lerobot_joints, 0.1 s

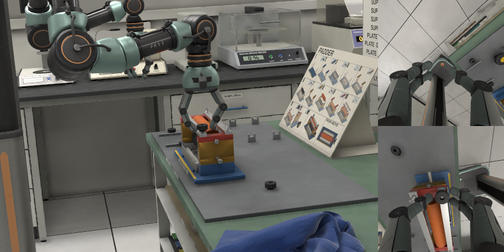R joints -11 24 114 23 -100 -156, 356 -326 975, 0 0 -100, -97 25 0, 32, tips 0 -25 145, 12 24 147, -12 24 147. L joints -5 27 115 28 -107 137, 380 333 1017, 0 0 -100, 59 -81 0, 32, tips 0 25 146, 12 -24 147, -12 -24 147. Torso joints 924. Base. Camera -188 -1747 1332, 33 92 -23, 94 -35 -5
{"right_j1.pos": -11.4, "right_j2.pos": 23.5, "right_j3.pos": 113.9, "right_j4.pos": 23.3, "right_j5.pos": -100.5, "right_j6.pos": -156.3, "right_grip.pos": 25, "right_thumb_x.pos": 0.0, "right_thumb_y.pos": -24.9, "right_thumb_z.pos": 145.1, "right_index_x.pos": 11.5, "right_index_y.pos": 24.0, "right_index_z.pos": 146.7, "right_middle_x.pos": -11.5, "right_middle_y.pos": 23.7, "right_middle_z.pos": 146.7, "left_j1.pos": -5.4, "left_j2.pos": 26.6, "left_j3.pos": 115.2, "left_j4.pos": 27.7, "left_j5.pos": -107.1, "left_j6.pos": 137.4, "left_grip.pos": 26, "left_thumb_x.pos": 0.0, "left_thumb_y.pos": 25.2, "left_thumb_z.pos": 145.8, "left_index_x.pos": 11.5, "left_index_y.pos": -24.5, "left_index_z.pos": 146.8, "left_middle_x.pos": -11.5, "left_middle_y.pos": -24.1, "left_middle_z.pos": 146.6, "t1.pos": 923.7, "forward.pos": 0.0, "left.pos": 0.0, "turn_left.pos": 0.0}

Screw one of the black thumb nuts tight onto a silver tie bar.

{"right_j1.pos": -11.4, "right_j2.pos": 23.6, "right_j3.pos": 113.9, "right_j4.pos": 23.3, "right_j5.pos": -100.5, "right_j6.pos": -165.3, "right_grip.pos": 25, "right_thumb_x.pos": 0.0, "right_thumb_y.pos": -25.0, "right_thumb_z.pos": 145.1, "right_index_x.pos": 11.5, "right_index_y.pos": 23.6, "right_index_z.pos": 146.0, "right_middle_x.pos": -11.5, "right_middle_y.pos": 23.8, "right_middle_z.pos": 146.6, "left_j1.pos": -5.4, "left_j2.pos": 26.6, "left_j3.pos": 115.2, "left_j4.pos": 27.7, "left_j5.pos": -107.1, "left_j6.pos": 137.4, "left_grip.pos": 26, "left_thumb_x.pos": 0.0, "left_thumb_y.pos": 25.2, "left_thumb_z.pos": 145.9, "left_index_x.pos": 11.5, "left_index_y.pos": -25.1, "left_index_z.pos": 146.8, "left_middle_x.pos": -11.5, "left_middle_y.pos": -24.2, "left_middle_z.pos": 146.6, "t1.pos": 923.7, "forward.pos": 0.0, "left.pos": 0.1, "turn_left.pos": 0.0}
